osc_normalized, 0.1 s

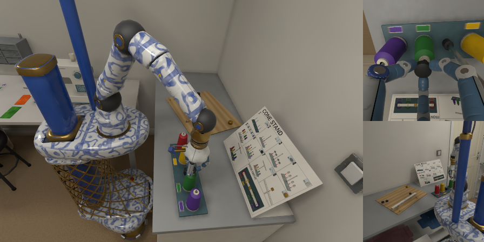R 414 -280 1010, 0 0 -100, 50 87 1, 24, tips 0 -20 146, 16 9 146, -18 10 146. Base. Camera 274 -671 1603, 13 74 -66, 99 -10 9

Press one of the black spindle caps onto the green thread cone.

[0.000, 0.000, 0.000, 0.000, 0.000, 0.000, 0.87, 0.000, 0.000, 0.000, 0.000, 0.000, 0.000, 0.000, 0.000, 0.000, 0.000, 0.000, 0.000]
